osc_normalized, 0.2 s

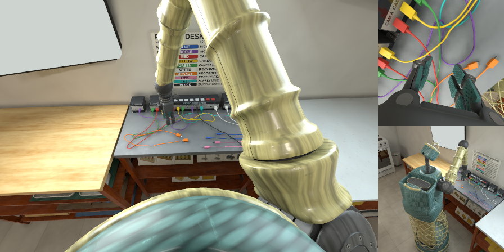R 730 -169 72, 1 -1 -100, -100 -1 -1, 50. Base. Head -24 49. Camera 122 -31 702, 60 -27 -75, -40 -91 0

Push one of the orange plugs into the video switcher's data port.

[-0.181, -0.022, -0.002, 0.005, 0.005, -0.494, 0.11, 0.000, 0.000, 0.000, 0.000, 0.000]
